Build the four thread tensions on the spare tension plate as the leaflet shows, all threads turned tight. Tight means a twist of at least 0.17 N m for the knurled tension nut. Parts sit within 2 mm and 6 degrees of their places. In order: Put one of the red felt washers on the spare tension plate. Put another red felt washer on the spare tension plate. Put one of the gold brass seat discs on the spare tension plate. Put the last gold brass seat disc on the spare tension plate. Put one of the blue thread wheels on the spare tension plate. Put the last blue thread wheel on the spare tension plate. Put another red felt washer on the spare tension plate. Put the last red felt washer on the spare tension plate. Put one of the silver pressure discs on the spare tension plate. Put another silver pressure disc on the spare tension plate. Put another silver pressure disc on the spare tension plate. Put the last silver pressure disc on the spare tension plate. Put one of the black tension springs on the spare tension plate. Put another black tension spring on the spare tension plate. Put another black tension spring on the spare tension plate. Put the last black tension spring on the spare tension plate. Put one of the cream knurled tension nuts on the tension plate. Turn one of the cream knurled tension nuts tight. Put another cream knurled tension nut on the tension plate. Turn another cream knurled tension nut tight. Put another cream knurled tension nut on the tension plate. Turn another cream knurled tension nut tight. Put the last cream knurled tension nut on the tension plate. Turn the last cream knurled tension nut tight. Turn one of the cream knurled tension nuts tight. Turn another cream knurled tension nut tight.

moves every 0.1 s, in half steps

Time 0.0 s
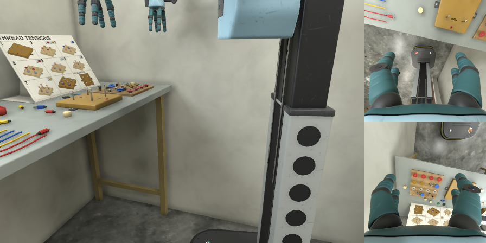C519 R470492545500600501488501401112t519434631i519566631m481566631r481434631e546443549 L434491446500600500512500599112t519566631i519434631m481434631r481566631e460452375

R503498497 L503498497
R504512491496500499500
R507534483488500497500
R507572471477502493500
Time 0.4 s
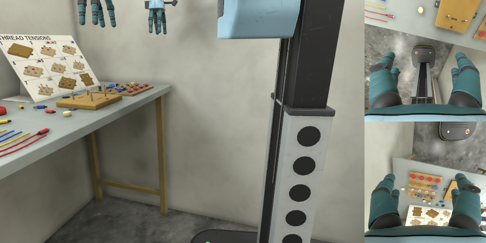C519 R470495543501600496488497401112t519434631i519566631m481566631r481434631e546444549 L435491446500600500512500599112t519566631i519434631m481434631r481566631e460452375

R506608457463502490500 L501500498
R509634445456506487500
R514644437451508487500
R521642431451510487500
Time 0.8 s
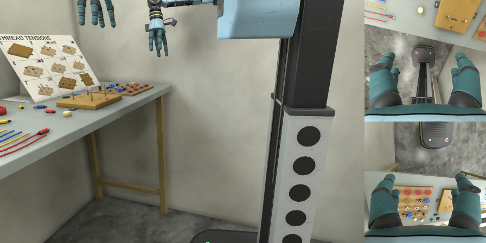C519 R471519534509595470483472406112t519434631i519566631m481566631r481434631e543456552 L434491446500600500512500599112t519566631i519434631m481434631r481566631e460452375

R528638425451514487500
R532634418451518487500
R539630412451520487500
R543626407452524485500
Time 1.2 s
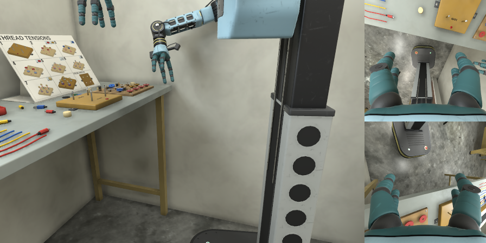C519 R477542519512581442470447420112t519434631i519566631m481566631r481434631e543472553 L434491446500600500512500599112t519566631i519434631m481434631r481566631e460452375

R546622404452528485500
R548616401455532484500
R552612396455534482500
R554608390458538481500
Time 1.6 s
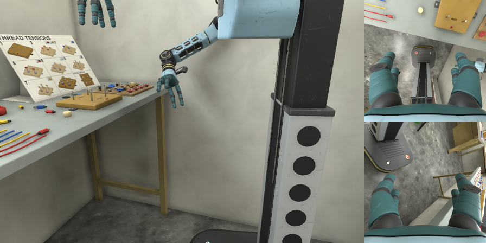C519 R485563501506560420451432446112t519434631i519566631m481566631r481434631e547488549 L434491446500600500512500599112t519566631i519434631m481434631r481566631e460452375

R555606388459544479500
R556602386464548477500e552594439
R556600386466550476500e557590428
R554598386470552473500
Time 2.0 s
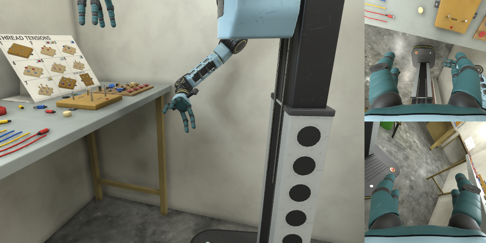C519 R494581481488540409430431479112t519434631i519566631m481566631r481434631e555505539 L434491446500600500512500599112t519566631i519434631m481434631r481566631e460452375

R551596387475554471500
R550596391480556469500
R549596397484556466500
R549600403491554464500
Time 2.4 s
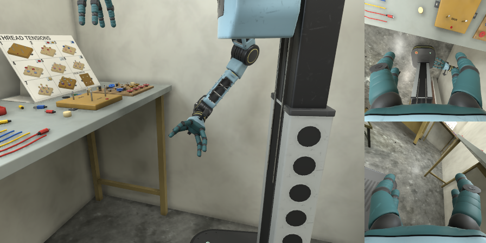C519 R502598462464531412417446514112t519434631i519566631m481566631r481434631e564518523 L434491446500600500512500599112t519566631i519434631m481434631r481566631e460452375

R549604408496552460500
R550610417504550457500
R553614426510548452500
R555620442519544452500
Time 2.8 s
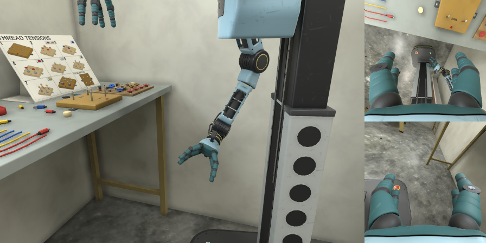C519 R510618448449544426414468540112t519434631i519566631m481566631r481434631e569525505 L434491446500600500512500599112t519566631i519434631m481434631r481566631e460452376

R559626461526540450500
R558628489534534451500
R558626516541526452500
R551620550546520454500
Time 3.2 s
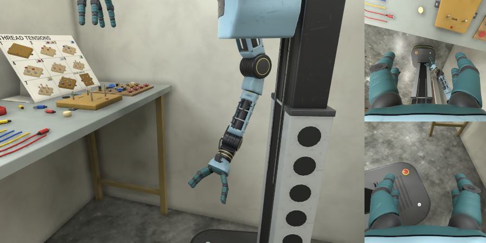C519 R520641447453570447417483552112t519434631i519566631m481566631r481434631e567529490 L434491446500600500512500599112t519566631i519434631m481434631r481566631e460452376

R545610582551516458500
R534594610553514463500
R524578630556510468500
R515562641554508472500
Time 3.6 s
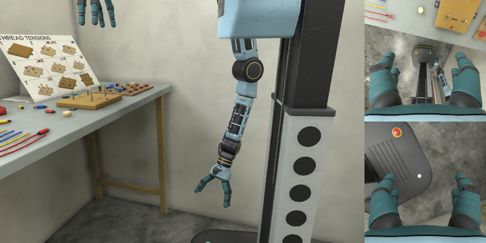C519 R526657467467591476418484554112t519434631i519566631m481566631r481434631e559532487 L434491446500600500512500599112t519566631i519434631m481434631r481566631e460452376

R507546651553508476500
R501530638547506480500
R499518611536506484500
R497508572523504490500e478504506
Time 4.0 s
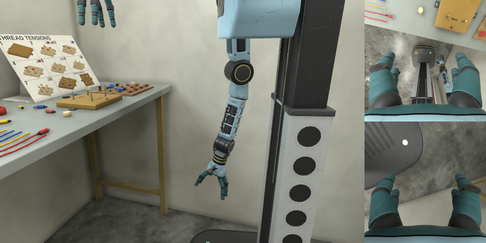C519 R527663489477597500418481553112t519434631i519566631m481566631r481434631e550534487 L434491446500600500512500599112t519566631i519434631m481434631r481566631e460452376

R496502537512502496500e490502505
Re499502504
hold
hold
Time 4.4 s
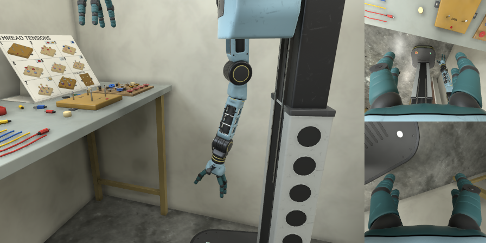C519 R527663493479598504417480553112t519434631i519566631m481566631r481434631e549534488 L434491446500600500512500599112t519566631i519434631m481434631r481566631e460452376

hold
hold
R500494500e500496500 L503494499
R501482498e500484500 L503482499e500484500
R501464498e503466503 L503464497e500466500
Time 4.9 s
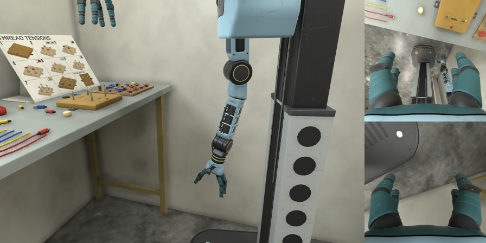C519 R527662493478598504418480553112t519434631i519566631m481566631r481434631e549533488 L434490446500600500512500599112t519566631i519434631m481434631r481566631e460451376

R501446498e518450520 L503446497e500452500
R502436501e526442532 L503436497e501444503
R503438499e520442525 L503438499e501444503
R503444499e508446512 L503444499e501446503
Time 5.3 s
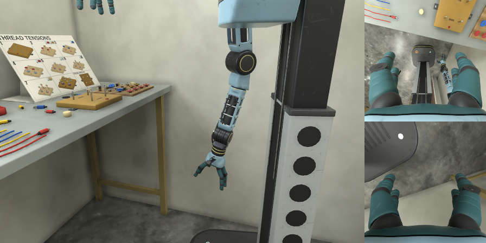C519 R527652493478598504418480553112t519434631i519566631m481566631r481434631e553524492 L435480446500600500512500599112t519566631i519434631m481434631r481566631e460442376

R503446499e502448505 L501448498e500450500
R501448498e498448499 L501450498e500450500
R501454498e486452486 L501454498e498452499
R500466500e466462465 L503466499e499460497
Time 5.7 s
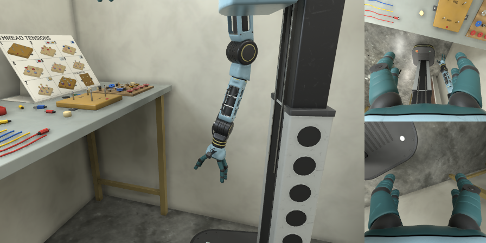C519 R527643493478598504417480553112t519434631i519566631m481566631r481434631e553515492 L434471446500600500512500599112t519566631i519434631m481434631r481566631e460433376

hold
hold
hold
hold
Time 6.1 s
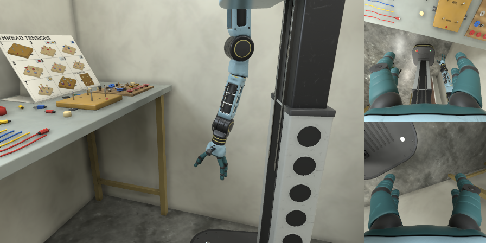C519 R527641493478598504417480553112t519434631i519566631m481566631r481434631e549512488 L434469446500600500512500599112t519566631i519434631m481434631r481566631e460430376

R501500498
hold
hold
L509504506506500496500
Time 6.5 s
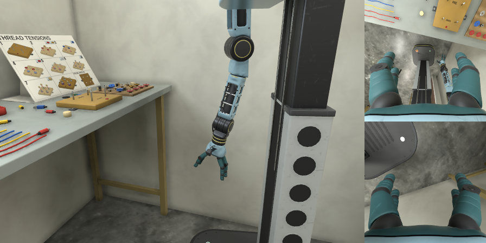C519 R527641493478598504418480553112t519434631i519566631m481566631r481434631e549512488 L434469446500600500512500599112t519566631i519434631m481434631r481566631e460430376

L523510522519502486500
L543518545533504472500e493532491
L562518567550502455500e493546486
L578506587567498440500e493562480
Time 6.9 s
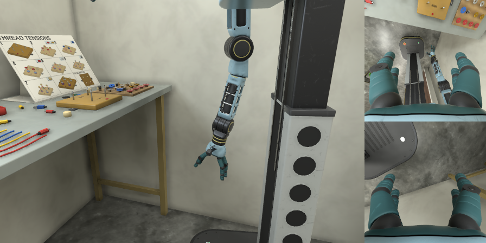C519 R527641493478598504418480553112t519434631i519566631m481566631r481434631e549512488 L443472455519596520512477597112t519566631i519434631m481434631r481566631e459435375

L585480600583490425500e493580474
L582444603596478409500e498596467
L557402596602462394500e505610461
L517366576602444379500e514620458
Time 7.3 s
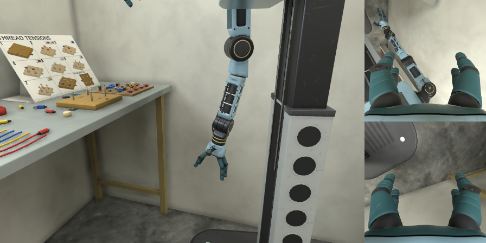C519 R527641493478598504418480553112t519434631i519566631m481566631r481434631e549512488 L456460474553549569473433569112t519566631i519434631m481434631r481566631e459450370

L469344546592432360500e527628459
L420344507580428342500e540632460
L378362465569432325500
L348398423562442311500
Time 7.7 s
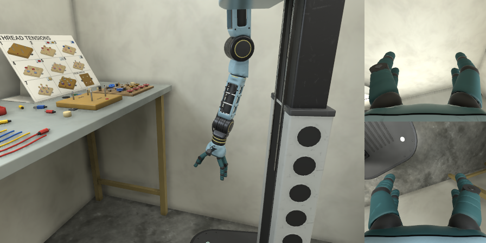C519 R527641493478598504418480553112t519434631i519566631m481566631r481434631e549512488 L442432476523469592404477516112t519566631i519434631m481434631r481566631e464470363

L332446386561456303500
L329504355567468298500
L340564334570474300500e599614477
L367622320577476305500e610604477
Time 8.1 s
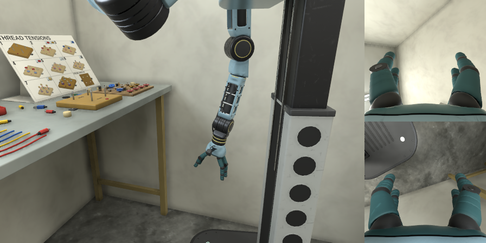C519 R527641493478598504418480553112t519434631i519566631m481566631r481434631e549512488 L411433451450454573441580510112t519566631i519434631m481434631r481566631e477489356

L401668315581474312500e613590476
L439704310584466320500e618576473
L478730306585458327500e621562472
L515744304583446339500e620548468
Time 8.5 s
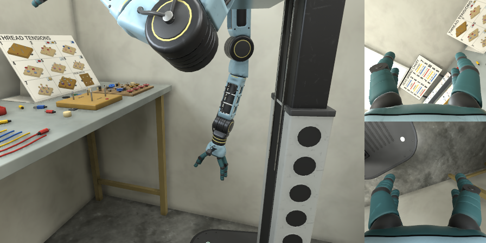C519 R527641492478598504418480553112t519434631i519566631m481566631r481434631e549512488 L399470418412505547532579553112t519566631i519434631m481434631r481566631e496502349

L547738306574434355500e613532465
L570714317563426374500e599520466
L583680333550424395500e585508469
L585644355538428414500e569502471
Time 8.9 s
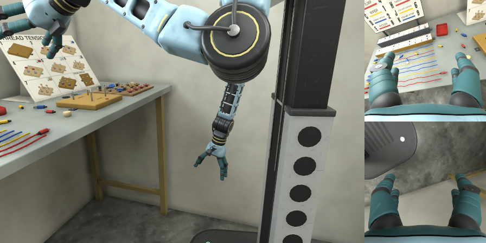C519 R527641492478598504418480553112t519434631i519566631m481566631r481434631e549512488 L411507386420556523540521589112t519566631i519434631m481434631r481566631e515507342

L581610382529436432500e554496476
L568580409520448450500e540496481
L551554436511462466500e527496487
L532530463504476478500e514498493
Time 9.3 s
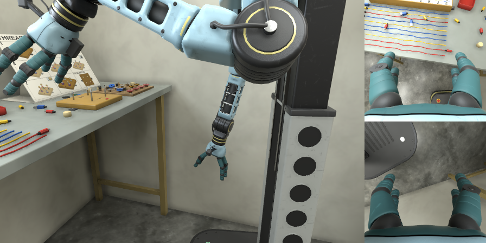C519 R527641492478598504418480553112t519434631i519566631m481566631r481434631e549512488 L422521370434575510516500599112t519566631i519434631m481434631r481566631e524506338

hold
hold
L501500498
hold
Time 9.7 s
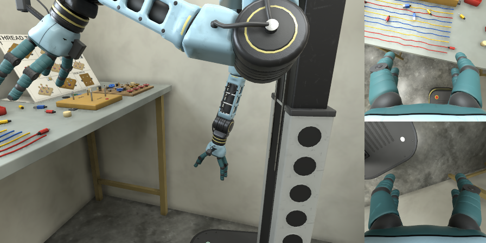C519 R527641492478598504417480553112t519434631i519566631m481566631r481434631e549512488 L423522369437577508512500599112t519566631i519434631m481434631r481566631e524506338

hold
hold
hold
L504498501
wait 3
B500500499
B501499493
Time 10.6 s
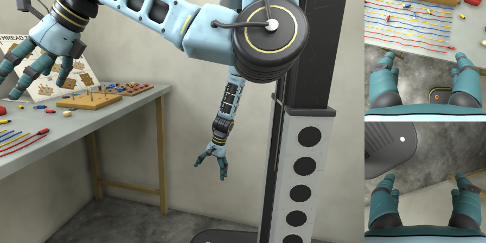C519 R527641493478598504418480553112t519434631i519566631m481566631r481434631e549512488 L423522369437577508513500599112t519566631i519434631m481434631r481566631e524506338

B503498484
B505497474
B506496464
B507495456
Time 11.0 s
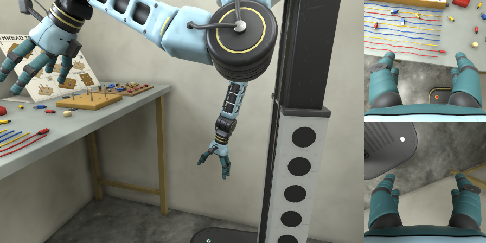C519 R531641496479598506423480560112t519434631i519566631m481566631r481434631e552512489 L417522382438577514521500598112t519566631i519434631m481434631r481566631e517506342

B509494448
B510494440
B511493434
B512492429
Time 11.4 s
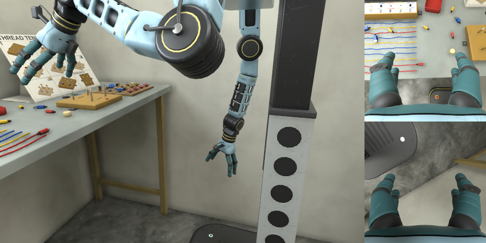C519 R541641502480598510435480573112t519434631i519566631m481566631r481434631e560512492 L408522411441577525539500592112t519566631i519434631m481434631r481566631e499506352

B513491424
B514491421
B514490419
B514490418
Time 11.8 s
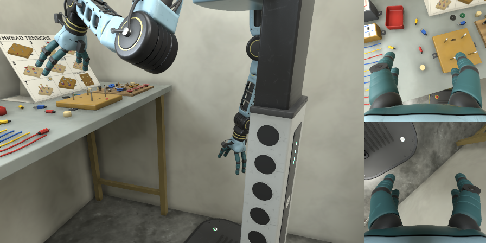C519 R555641508483598514454480586112t519434631i519566631m481566631r481434631e570512493 L404522451449577538559500580112t519566631i519434631m481434631r481566631e479506371

B513490418
B513491420
B513491423
B513492427
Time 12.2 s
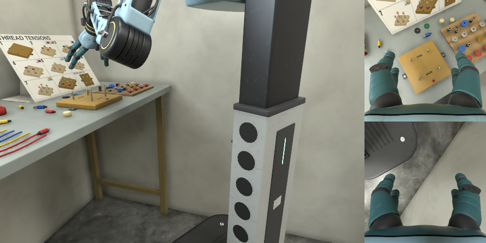C519 R569641509487598518476480595112t519434631i519566631m481566631r481434631e581512491 L409522490459577549577500564112t519566631i519434631m481434631r481566631e464506395

B512492432
B510493437
B509494444
B508495452
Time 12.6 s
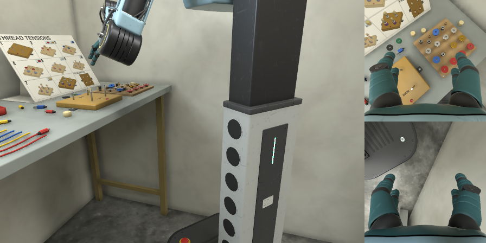C519 R581641508490598520493480598112t519434631i519566631m481566631r481434631e589512488 L420522518468577555587500549112t519566631i519434631m481434631r481566631e456506416

B507495461
B505496470
L501498498 B504498479
B502499488
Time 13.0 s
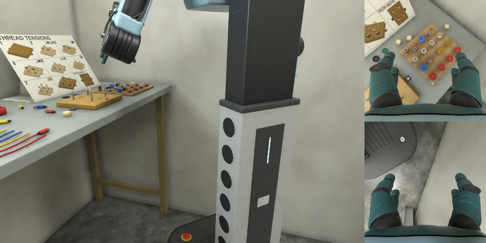C519 R586641507492598520501480598112t519434631i519566631m481566631r481434631e593512486 L426522530473577558591500542112t519566631i519434631m481434631r481566631e454506427

hold
hold
hold
hold
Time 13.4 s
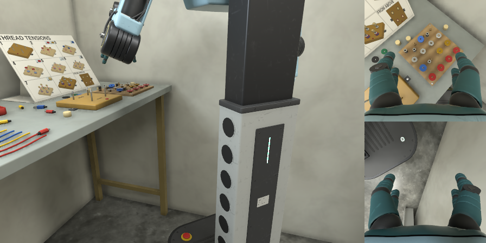C519 R586641507492598520501480598112t519434631i519566631m481566631r481434631e594512486 L426522530473577558591500542112t519566631i519434631m481434631r481566631e453506428

hold
hold
hold
hold
L510518497500502500500t500488500i500512500m500512500r500488500
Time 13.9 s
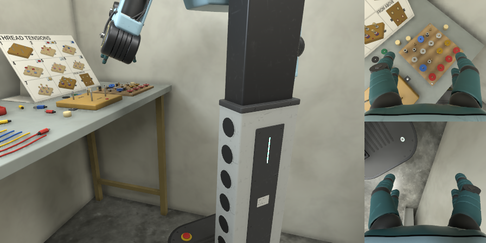C519 R586641507492598520501480598112t519434631i519566631m481566631r481434631e594512486 L426522530473577558591500542112t519565631i519434631m481434631r481566631e453506428

L519540495500504500500
L531568493500516500500t500489500i500511500m500511500r500489500
L539584489500528500500t500489499i500510499m500510499r500490499
L539592489500540500500t500489500i500511500m500511500r500489500
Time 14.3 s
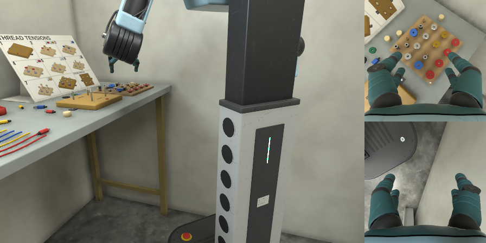C519 R586641507492598520501480598112t519434631i519566631m481566631r481434631e594512486 L432534529480577560595500532083t519549631i519449631m481449631r481551631e456506423

L534588490502544501500t500489500i500511500m500511500r500489500e479478461
L524572492503536499500t500488500i500512500m500512500r500488500e474480473
L516554493503526499500t500488500i500511500m500511500r500489500
L510532495501514498500t500488500i500511500m500511500r500489500
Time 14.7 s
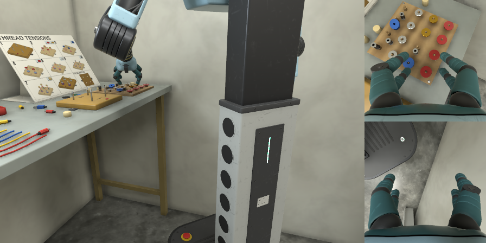C519 R586641507492598520501480598112t519434631i519566631m481566631r481434631e594512486 L436546528493577564599500512055t519534631i519463631m481463631r481537631e453503418

Lt500495500i500511500m500511500r500489500
L503502499t500496500i500505500m500505500r500495500
Lt500499500
Lt500493499i500507499m500507499r500493499
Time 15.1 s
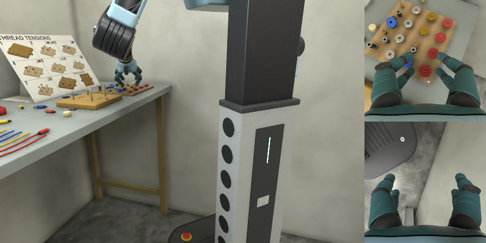C519 R586641507492598520501480598112t519434631i519566631m481566631r481434631e594512486 L437547528494577564599500510043t519529631i519469631m481469631r481531631e452502417

Lt500499499i500502499m500502499r500498499
Lt500494499i500510498m500510498r500490498
Lt500502500i500499500m500499500r500501500
hold
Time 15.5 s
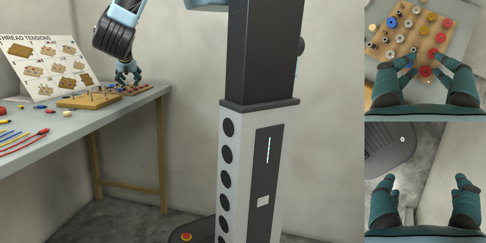C519 R586641507492598520501480598112t519434631i519566631m481566631r481434631e594512486 L436547528494577564599500510035t519526630i519475630m481475630r481525630e452502417

Lt500503501
hold
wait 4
L500514500
L500528500
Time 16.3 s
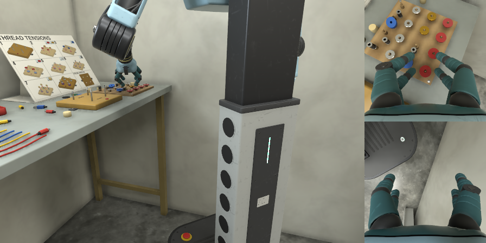C519 R586641507492598520501480598112t519434631i519566631m481566631r481434631e594512486 L436548528494577564599500510040t519528631i519472631m481472631r481528631e452502418

L500536500
L503534499
L503522499
hold
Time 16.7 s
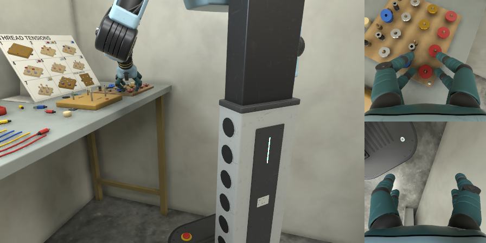C519 R586641507492598520501480598112t519434631i519566631m481566631r481434631e594512486 L436554528494577564599500510040t519528631i519472631m481472631r481528631e454503418

hold
hold
Lt500494500i500504500m500504500r500495500
L501500498
Lt500495499i500504500m500504500
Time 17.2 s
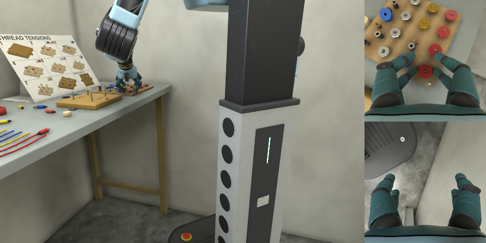C519 R586641507492598520501480598112t519434631i519566631m481566631r481434631e594512486 L436554528494577564599500510033t519524631i519474631m481474631r481525631e454503418

Li500504500m500504500r500496500
L500500500t500497499r500497499
Lt500495499i500506498m500506498r500494498
Li500506498m500506498r500494498
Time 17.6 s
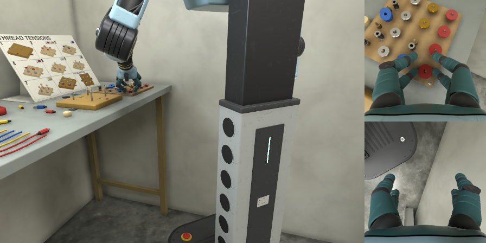C519 R586641507492598520501480598112t519434631i519566631m481566631r481434631e594512486 L436554528494577564599500510025t519519630i519479630m481478631r481522630e454503418

Lt500496500m500506499r500494499
Lt500503501i500498501m500500501r500500501
L501492498i500497502
L501484498t500504501m500500501
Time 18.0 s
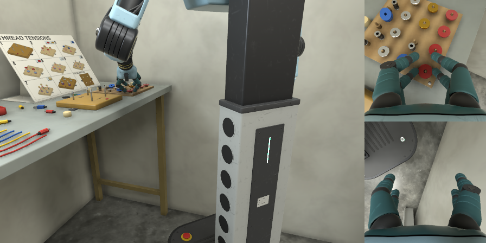C519 R586641507492598520501480598112t519434631i519566631m481566631r481434631e594512486 L436554528494577564599500510023t519519631i519480630m481478631r481522631e454503418

L503468499
L500452496r500498500
L490430477500496500500
L476418452500492500500m500502500r500498500
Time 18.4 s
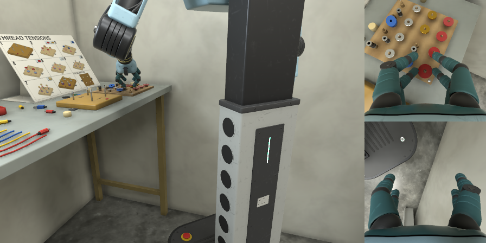C519 R586641507492598520501480598112t519434631i519566631m481566631r481434631e594512486 L436546527493577564599500511026t519521631i519479631m481478632r481522631e452502416

L460422417500482500500r500498500
L445436390500474500500
L436456369500466500500m500502499
L432474361499462502500e557444400
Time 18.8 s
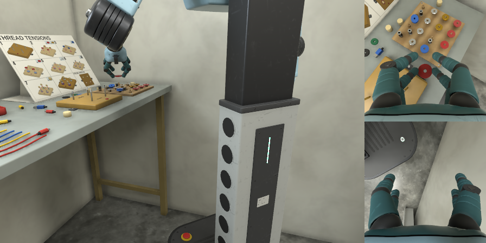C519 R586641507492598520501480598112t519434631i519566631m481566631r481434631e594512486 L427534510485576563597499524026t519521631i519479631m481478632r481522632e455494402

L430490361499460502500
L431502363499460502500m500502499r500497499
L437516376497462501500m500503499
L447526395497466501500e572482470
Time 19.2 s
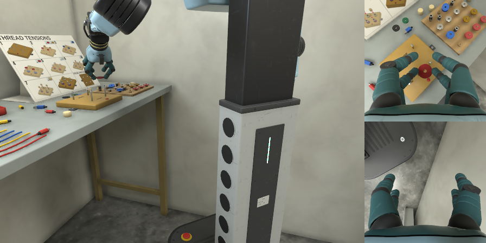C519 R586641507492598520501480598112t519434631i519566631m481566631r481434631e594512486 L415534486471576558589499546026t519521631i519479631m481478631r481521631e467486388

L462536427497476501500e562506495
L478540457499486502500e545516507
L492530482
L498516493
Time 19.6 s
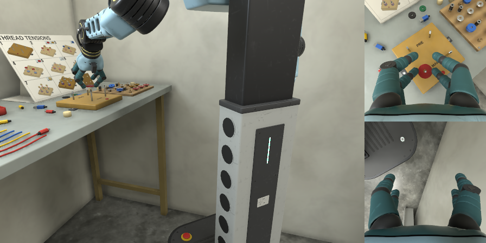C519 R586641507492598521501480598112t519434631i519566631m481566631r481434631e594512486 L409540476465576554584500555026t519521631i519479631m481478631r481521631e475487387

Lr500497499
hold
hold
hold
Lm500504500r500497499
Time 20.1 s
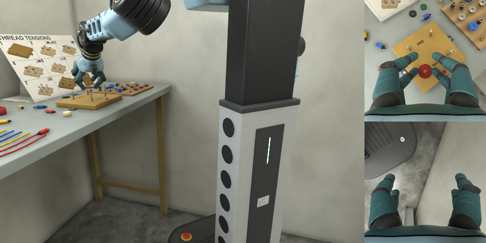C519 R586641507492598520501480598112t519434631i519566631m481566631r481434631e594512486 L409540476464576554583500555026t519521631i519479631m481478631r481521631e475487387

L501500503
L500500504
Lm500504499
hold
